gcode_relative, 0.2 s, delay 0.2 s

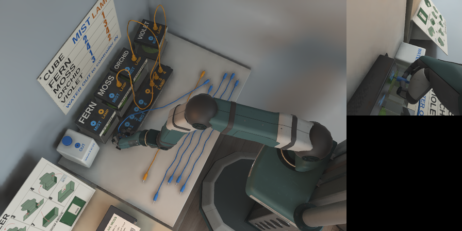R 671 229 70, 84 -25 -47, 32 94 7, 1, tips 18 34 107, 19 56 109, 7 45 63. Base. Camera 253 469 1361, 19 -31 -93, -83 -56 2

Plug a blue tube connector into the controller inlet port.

G91 G1 X0.4 Y0.5 Z-3.4 A0.0 B0.0 C0.0 S0.0
